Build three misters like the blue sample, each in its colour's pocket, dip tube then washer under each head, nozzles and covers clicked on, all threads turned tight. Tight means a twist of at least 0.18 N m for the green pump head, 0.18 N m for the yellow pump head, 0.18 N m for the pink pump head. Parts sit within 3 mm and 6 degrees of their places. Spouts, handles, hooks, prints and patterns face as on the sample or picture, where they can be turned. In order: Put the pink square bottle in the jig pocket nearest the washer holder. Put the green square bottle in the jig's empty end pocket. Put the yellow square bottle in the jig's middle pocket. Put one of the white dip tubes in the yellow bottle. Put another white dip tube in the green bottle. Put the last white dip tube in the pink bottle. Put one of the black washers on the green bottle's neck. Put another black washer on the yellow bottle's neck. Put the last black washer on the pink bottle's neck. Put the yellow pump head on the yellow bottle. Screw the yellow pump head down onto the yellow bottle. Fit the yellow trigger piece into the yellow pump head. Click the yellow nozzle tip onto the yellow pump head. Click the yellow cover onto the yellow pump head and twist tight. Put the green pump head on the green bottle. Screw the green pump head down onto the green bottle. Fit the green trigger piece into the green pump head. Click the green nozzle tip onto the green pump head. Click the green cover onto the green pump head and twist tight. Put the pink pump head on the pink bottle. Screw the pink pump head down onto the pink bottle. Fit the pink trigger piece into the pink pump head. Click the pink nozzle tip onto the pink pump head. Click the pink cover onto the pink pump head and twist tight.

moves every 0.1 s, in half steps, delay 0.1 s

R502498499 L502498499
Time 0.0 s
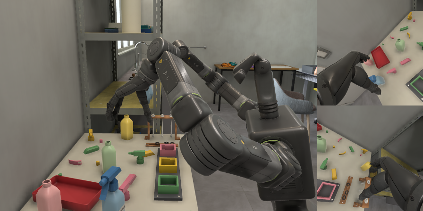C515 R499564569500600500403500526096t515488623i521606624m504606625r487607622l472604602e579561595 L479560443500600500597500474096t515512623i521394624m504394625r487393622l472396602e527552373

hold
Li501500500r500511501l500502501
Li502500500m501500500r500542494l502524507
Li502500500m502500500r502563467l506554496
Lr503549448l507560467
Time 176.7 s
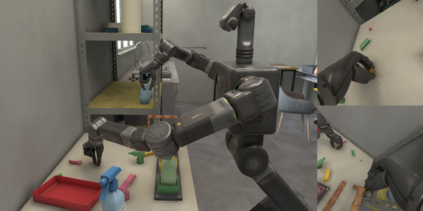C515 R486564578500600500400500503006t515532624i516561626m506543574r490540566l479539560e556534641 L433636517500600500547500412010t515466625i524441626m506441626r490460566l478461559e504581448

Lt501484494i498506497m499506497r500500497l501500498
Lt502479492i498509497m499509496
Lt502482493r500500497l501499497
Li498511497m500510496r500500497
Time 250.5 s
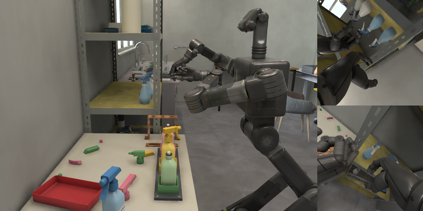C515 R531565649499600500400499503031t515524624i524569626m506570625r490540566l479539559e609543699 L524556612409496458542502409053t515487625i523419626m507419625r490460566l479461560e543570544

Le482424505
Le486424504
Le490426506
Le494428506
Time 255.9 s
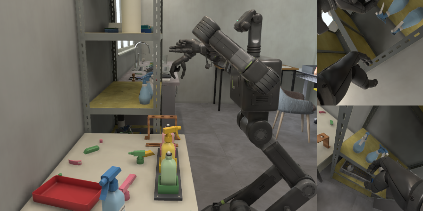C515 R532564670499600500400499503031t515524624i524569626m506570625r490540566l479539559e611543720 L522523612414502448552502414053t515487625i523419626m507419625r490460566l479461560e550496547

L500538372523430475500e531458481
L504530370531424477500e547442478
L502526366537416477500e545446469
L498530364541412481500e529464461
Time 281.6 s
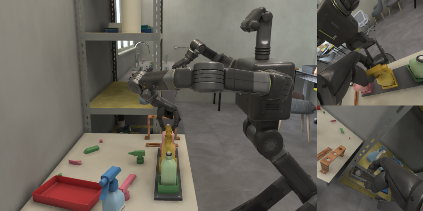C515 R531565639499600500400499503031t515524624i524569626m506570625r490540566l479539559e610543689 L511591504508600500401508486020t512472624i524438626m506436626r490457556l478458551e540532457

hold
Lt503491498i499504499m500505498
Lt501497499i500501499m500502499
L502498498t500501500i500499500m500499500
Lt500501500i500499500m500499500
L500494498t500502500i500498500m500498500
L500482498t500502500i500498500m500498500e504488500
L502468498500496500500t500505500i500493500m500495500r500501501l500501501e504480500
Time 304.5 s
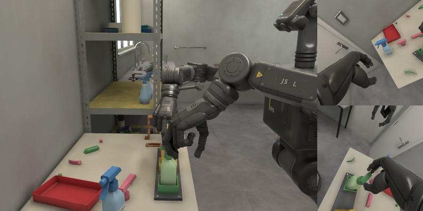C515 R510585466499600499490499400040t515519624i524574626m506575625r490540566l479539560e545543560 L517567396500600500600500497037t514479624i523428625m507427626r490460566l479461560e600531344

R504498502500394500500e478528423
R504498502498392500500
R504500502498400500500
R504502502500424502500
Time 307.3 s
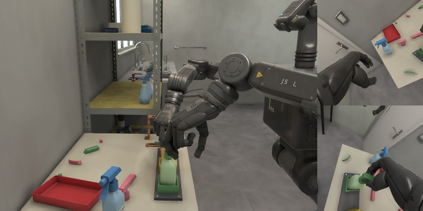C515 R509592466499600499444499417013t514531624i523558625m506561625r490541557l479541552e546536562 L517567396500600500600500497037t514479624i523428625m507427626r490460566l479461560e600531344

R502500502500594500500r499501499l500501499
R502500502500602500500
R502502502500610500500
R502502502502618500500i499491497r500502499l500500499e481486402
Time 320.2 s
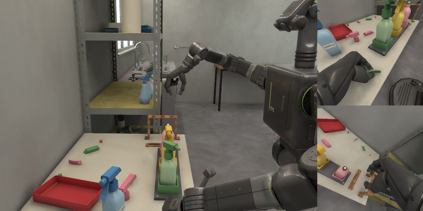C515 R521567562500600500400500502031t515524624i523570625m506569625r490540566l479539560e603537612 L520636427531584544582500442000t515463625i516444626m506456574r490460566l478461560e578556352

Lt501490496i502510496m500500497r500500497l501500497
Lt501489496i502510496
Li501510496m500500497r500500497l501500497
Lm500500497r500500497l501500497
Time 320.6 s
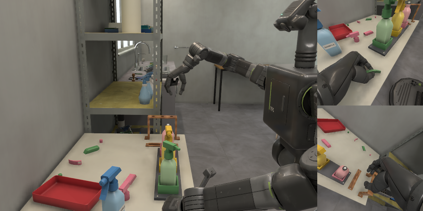C515 R521567562500600500400500502031t515524624i523570625m506569625r490540566l479539560e603537612 L520636427531584544582500442000t515462624i517445625m506456572r490460563l479461557e578556352

Lm500500497r500500497
Lm500500497r500500497l500500498
L500490500m500500497r500499497l500500498
L500476500
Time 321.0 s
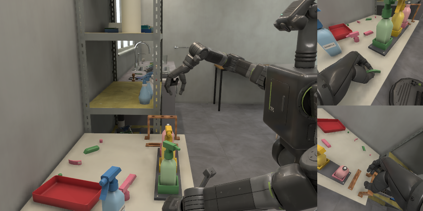C515 R521567562500600500400500502031t515524624i523570625m506569625r490540566l479539560e603537612 L520636427531584544582500442000t515462624i516445625m506456568r490460560l479461554e578556352

L508454504490504504500m500500497r500499498l500499498
L520432509474508513500e510440490
L530418517460514519500t502490497m500500497r499499498l500499499
L535424521455516523500
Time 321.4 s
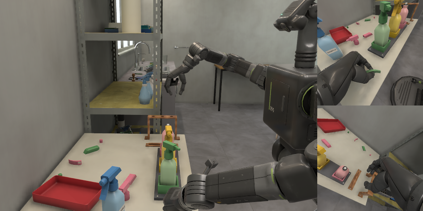C515 R521567562500600500400500502031t515524624i523570625m506569625r490540566l479539560e603537612 L522627428528590534580498440000t515462624i516445625m506456565r490459557l479460552e579546350

L535432523451516525500
L535438525447516527500m500499499r500499499l500499499e481440521
L537434533437520536500e465464529
L539428541425524544500e433462554
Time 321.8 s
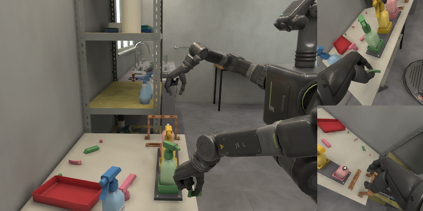C515 R521567562500600500400500502031t515524624i523570625m506569625r490540566l479539560e603537612 L529614431513599498573489433000t515462624i516445625m506455563r490458556l478459551e576533354

L531424555421526554500
L518430568421528558500e370440649
L490454582425528556500e363470688
L464484587433524552500
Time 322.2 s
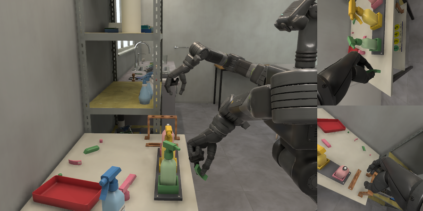C515 R521567562500600500400500502031t515524624i523570625m506569625r490540566l479539560e603537612 L533599441473582449567478429000t515462624i516445625m506455563r490457556l478459551e553524379

L456502575451518541500
L461506551471510527500
L475506527486504512500
L486504508494502504500
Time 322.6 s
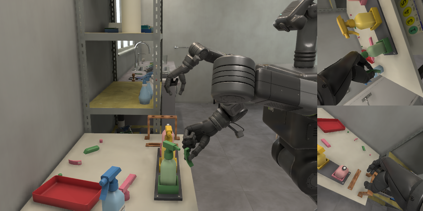C515 R521567563500600500400500502031t515524624i523570625m506569625r490540566l479539560e603537612 L524598454450554432566473430000t515462624i516445625m506455563r490457556l478459551e542525405

L494502502
hold
hold
hold
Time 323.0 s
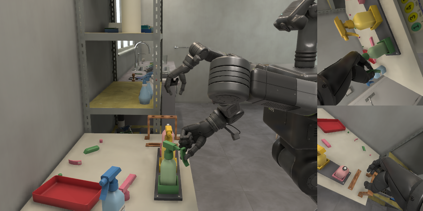C515 R521567562500600500400500502031t515524624i523570625m506569625r490540566l479539560e603537612 L522599455449553432565472430000t515462624i516445625m506455563r490457556l478459551e542525406

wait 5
L502498498
hold
hold
L496498502496502498500
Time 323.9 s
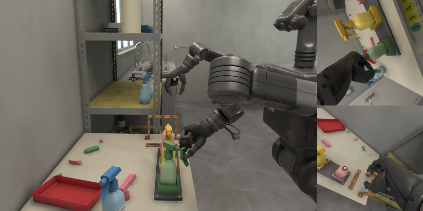C515 R521567562500600500400500502031t515524624i523570625m506569625r490540566l479539560e603537612 L523599455449553432565472430000t515462624i516445625m506455563r490457556l478459551e542525406

L492498508494504496500
L488498514496504496500
L488498514
L486498512
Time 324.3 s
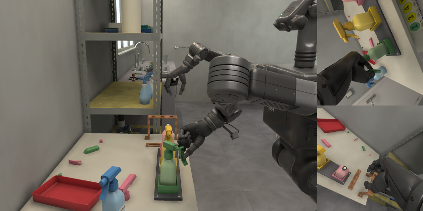C515 R521567562500600500400500502031t515524624i523570625m506569625r490540566l479539560e603537612 L521599457449552432563469429000t515462624i516445625m506455563r490457556l478459551e542525407

L486498512
L488500512
L488498512
L494498508
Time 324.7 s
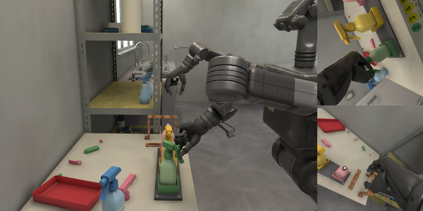C515 R521567562500600500400500502031t515524624i523570625m506569625r490540566l479539560e603537612 L518599460449552432563469429000t515462624i516445625m506455563r490457556l478459551e541526409

L498498502
hold
hold
L502498498t501495498i501505498
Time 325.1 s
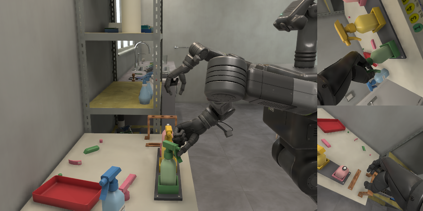C515 R521567562500600500400500502031t515524624i523570625m506569625r490540566l479539560e603537612 L517599461449552432563469429000t515462624i516445625m506455563r490457556l478459551e541526410

L502496500t501500500i500501500
Lt500501500i500499500
L502496500t500501500i500499500
Lt500502500i500498500
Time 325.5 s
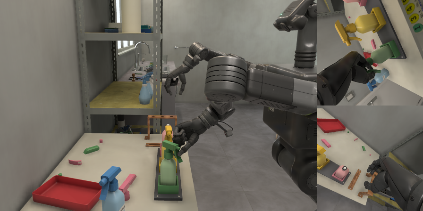C515 R521567562500600500400500502031t515524624i523570625m506569625r490540566l479539560e603537612 L517598461449552432563469429000t515464624i516443625m506455563r490457556l478459551e541526410

L504496500t500503500i500497500
L510492508i499497500
L516486518t500502500i499497500m500500502r500502502l500501502
L519480524t500502500m500501507r500502506l501502505e501486530
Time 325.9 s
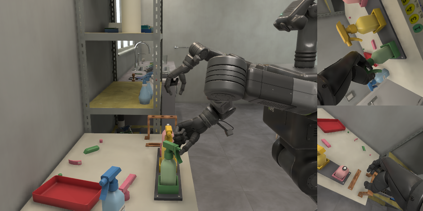C515 R521567562500600500400500502031t515524624i523570625m506569625r490540566l479539560e603537612 L519597463449552432563469429004t515466624i516440625m506455563r490458556l478459551e541525412

L519478524m500501505r500501505
L514484514i500499500m500502505r500500503
Lm500501504r500500502l500500502
L502498498m500501504r500500502
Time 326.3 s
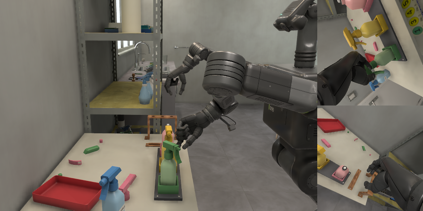C515 R521567562500600500400500502031t515524624i523570625m506569625r490540566l479539560e603537612 L521594466449552432563469429005t515468624i516438625m507457570r490459562l479461556e541523415

Lr500500502l500500502
Lm500500502r500500502
Lt500502501i500498501m500499502
Lt499511502i500487502m499499512
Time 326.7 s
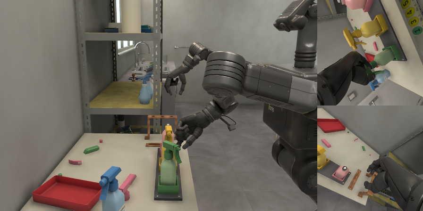C515 R521567562500600500400500502031t515524624i523570625m506569625r490540566l479539560e603537612 L521594466449552432563469429006t515468624i516437626m507457573r490459564l478461558e541523415

Lt499526502i502474502m498486535r500500501l501500501
Lt500536500i505465499m497459547
Lt501532497i504472497m499446536r500500502l500500501
Li506484496m502453514l500500501
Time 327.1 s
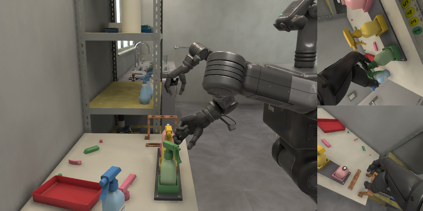C515 R521567562500600500400500502031t515524624i523570625m506569625r490540566l479539560e603537612 L521594466449552432563469429067t514500626i519405627m504431619r490459565l479461559e541523415

Lm503474502
Lt500503499i503497499
hold
R510494492 L510490494t500495501i501503500m500506499
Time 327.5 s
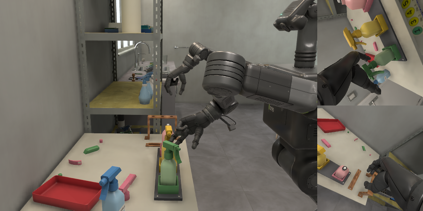C515 R521567562500600500400500502031t515524624i523570625m506569625r490540566l479539560e603537612 L521594466449552432563469429096t515512623i523398625m507394626r490459566l479461560e541523415

R522486481 L524476487t500489501i500510500m500512499
R541474465 L545456479t500485501i500509500m500511500
R561464448 L567440470t500487500i500506498m500512500
R574458438 L571434466t500488500i500507499m500512500
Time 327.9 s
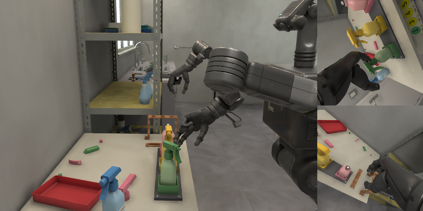C515 R528563557500600500400500502031t515524624i523570625m506569625r490540566l479539560e603536612 L529587463449552432563469429073t515497624i524408626m507408625r490459566l479461560e543518413

R576456436 L559446472t500487500i500511500m500512500
R569462444 L538464481t500489500i500513500m500511500
R551470457 L516484492t500497500i500505500m500505500
R531480471 Lt500498500i500505500m500504500e504490504
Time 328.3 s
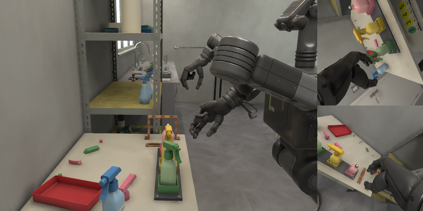C515 R541556546499600501400499503031t515524624i523570625m506569625r490540566l479539560e602532611 L538579459449552432563469429048t515484624i523421625m506422625r490459566l479461560e545514410

R514490486 Li500502500m500501500r500500499
L500498498t500493499i500504499m500503499r500500497l500500498
Lt499500500i500501500m500501500r500501500l501500500
Lt500501500l500500501
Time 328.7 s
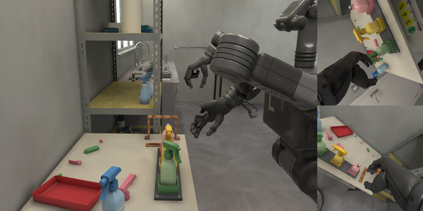C515 R543555544500600500400500502031t515524624i523570625m506569625r490540566l479539560e601531611 L537579459449552432563469429043t515482624i523424625m506424625r490460565l479461559e546513411

Lt500502500
hold
hold
R500498496
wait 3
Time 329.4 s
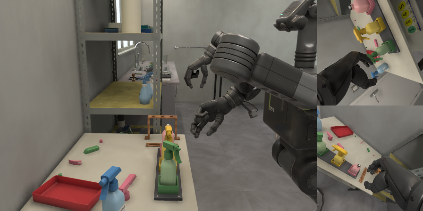C515 R543555544500600500400500502031t515524624i523570625m506569625r490540566l479539560e601530611 L537579459449552432563469429044t515483624i524424625m506424625r490460566l478461560e546513411

R500498498
B506497500
B516491500
B529484500
B539479500
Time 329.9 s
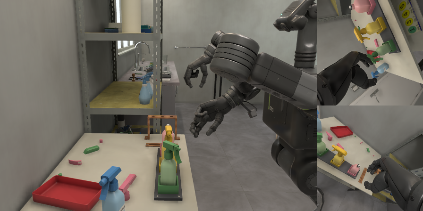C515 R541554545499600501400499502031t515524624i523570625m506569625r490540566l479539560e595531614 L535579461448552432563470429044t515483624i524424625m506424625r490460566l478461560e540513414

B548474500
B554471499
B557469499
B558469500
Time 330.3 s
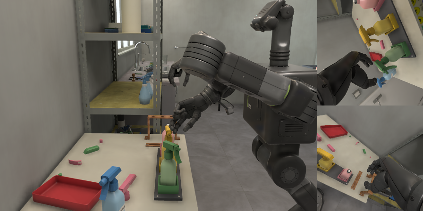C515 R519555558500600500400500503031t515524624i523570625m506569625r490540566l479539560e574531626 L513579473449552432563469429044t515483624i524424625m506424625r490460566l478461560e518513426

B555470500
B550473500
B544476499
B534482500
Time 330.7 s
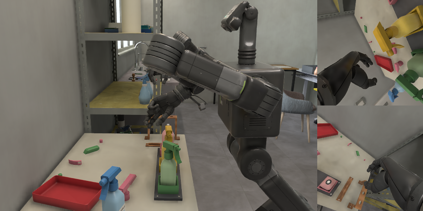C515 R496555571500600500400500503031t515524624i523570625m506569625r490540566l479539560e553530638 L491580486449552432563469429044t515483624i524424625m506424625r490460566l478461560e498513438

B525487500
B512494500
hold
hold
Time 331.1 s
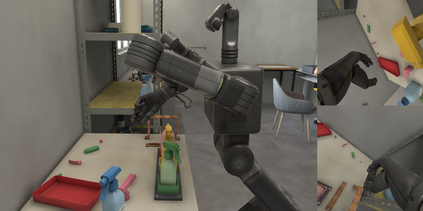C515 R488555576500600500400500503031t515524624i523570625m506569625r490540566l479539560e546530642 L482580491449552432563469429044t515483624i524424625m506424625r490460566l478461560e491513442

L504498498
hold
hold
hold
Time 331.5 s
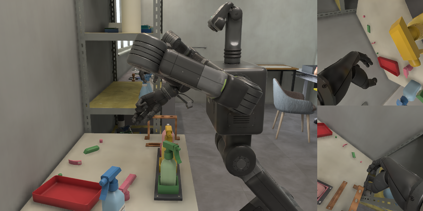C515 R489554575500600500400500503031t515524624i523570625m506569625r490540566l479539560e547531642 L483579490449552432563469429044t515483624i524424625m506424625r490460566l478461560e491513442

hold
hold
L480508497504498498500e504496490
L454522497508494494500e501504476
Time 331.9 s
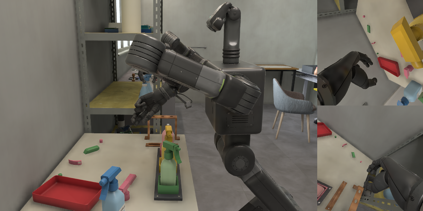C515 R489555575500600500400500503031t515524624i523570625m506569625r490540566l479539560e546530642 L483580491449552432563469429044t515483624i524424625m506424625r490460566l478461560e491513442

L418536496518488487500
L394546495526484483500
L378552492533480481500
L372554492539478479500e498560438
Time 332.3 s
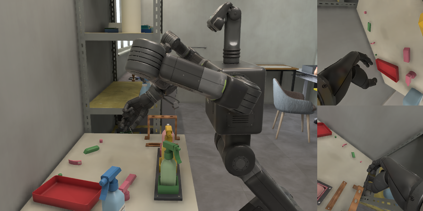C515 R489555576500600500400500503031t515524624i523570625m506569625r490540566l479539560e546530642 L466588491460565435567472431044t515483624i524424625m506424625r490460566l478461560e490521431

L368554492545474479500
L372552492549474479500
L374554490551472481500
L374556488552472485500e496570486
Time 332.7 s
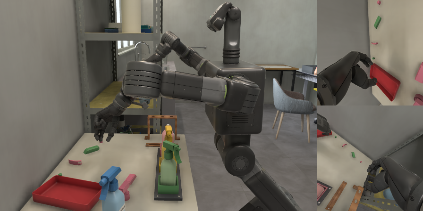C515 R488555576500600500400500503031t515524624i523570625m506569625r490540566l479539560e547531642 L441600490482587453575481437044t515483624i524424625m506424625r490460566l478461560e490534423

L374558488552474488500e492570502
L376560490550476491500e490572516
L382564491544478493500e489576532
L394564493538480495500e487574548
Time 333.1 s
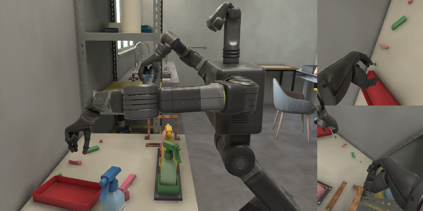C515 R488555575500600500400500503031t515524624i523570625m506569625r490540566l479539560e547531642 L417612489498598483584493447044t515483624i524424625m506424625r490460566l478461560e488548426

L422556494528486499500
L454542497516490502500
R504498498 L480526499508496502500
L490512500
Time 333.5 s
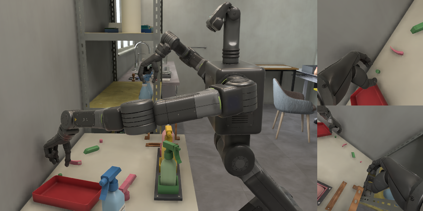C515 R488555575500600500400500503031t515524624i523570625m506569625r490540566l479539560e547531642 L403623489500600498589499454044t515483624i524424625m506424625r490460566l478461560e486558434

hold
L500500502502500500500
L502500500
hold
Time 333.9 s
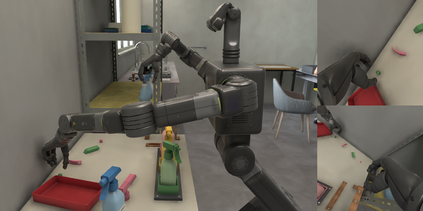C515 R488555576500600500400500503031t515524624i523570625m506569625r490540566l479539560e547531642 L401625489500600500589500454044t515483624i524424625m506424625r490460566l478461560e486559435

hold
hold
L502512500t500495500i500505500m500505500
L502528500
L504542500i500505500m500505500
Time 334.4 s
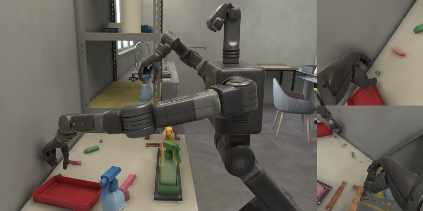C515 R488555576500600500400500503031t515524624i523570625m506569625r490540566l479539560e547531642 L402626489500600500589500454039t515480624i524427625m506427625r490460566l478461560e486561436

L502542498t500496500i500505500m500505500
L502536498i500505500m500505500
L502526498t500497500i500505500m500505500
L502514498t500496500i500505500m500505500
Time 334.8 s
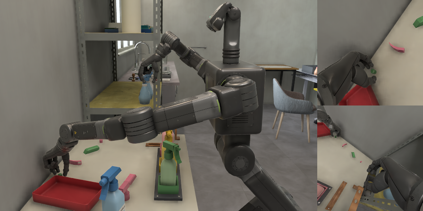C515 R488555576500600500400500503031t515524624i523570625m506569625r490540566l479539560e547531642 L402635489501600500589499454028t515476624i523433625m506433625r490460566l478461560e487565438

Lt500496500i500505500m500505500
Lt500496500i500506500m500505500
Lt500496500i500506500m500505500
Lt500496500i500506500m500505500
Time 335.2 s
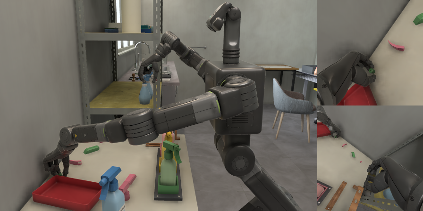C515 R488555576500600500400500503031t515524624i523570625m506569625r490540566l479539560e547531642 L402636489500600500589500454017t515472624i524440626m506439625r490460566l478461560e487566438

Lt500496500i500506500m500505500
Lt500496500i500506500m500505500
Lt500497499i500503499m500502499
Lt501489496i499505497m499504497r500499498l501500498
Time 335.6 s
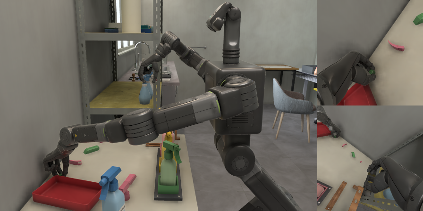C515 R488555576500600500400500503031t515524624i523570625m506569625r490540566l479539560e547531642 L402636489500600500589500454010t515470625i524445626m507444626r490460566l478461560e487566438

Lt502481493i498507496m499507495r500500497
Lt502480493i498508496m499508496r500500497l501500497
Lt501482494i497509496m500508496r500500497
Lr500500497l501500497
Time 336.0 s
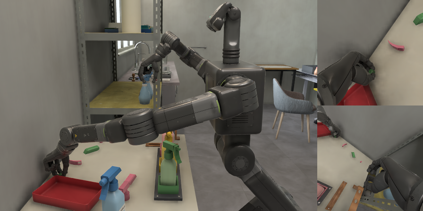C515 R488555576500600500400500503031t515524624i523570625m506569625r490540566l479539560e547531642 L402636489500600500589500454007t516466623i524445625m506444625r490460563l479461557e487566438

Lr500500497
L502496498r500500497l500500498
L502484498r500499497l500500498
L504470498
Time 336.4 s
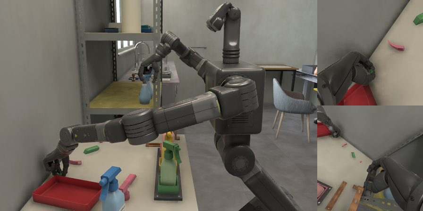C515 R488555576500600500400500503031t515524624i523570625m506569625r490540566l479539560e547531642 L402636489500600500589500454007t516467624i523445625m506444625r490460559l479461554e487565438

L514450496r500499498l500499498e499464468
L532438493
L558430484
L578432482r499499499l500499499
